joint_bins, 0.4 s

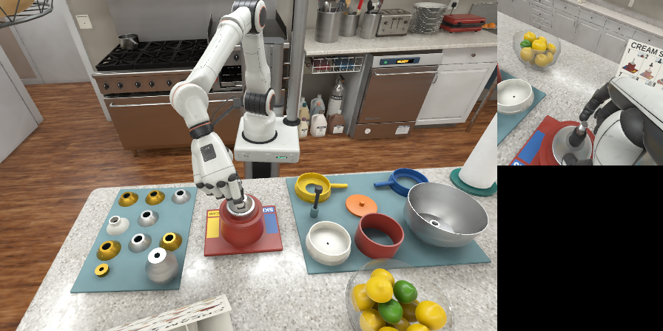R joints 19 8 104 25 62 -65, 613 -26 1096, -12 30 -95, 97 25 -5, 41, tips 24 24 171, 22 109 171, 9 63 91, -14 60 81, -31 58 74. Torso joints 529. Base. Camera 1152 64 1653, -76 -9 -64, -9 100 -3

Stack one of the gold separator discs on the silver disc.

128 120 104 104 158 144 76 126 128 127 127 128 128 128 127 135 128 127 134 128 127 133 128 128 128 128
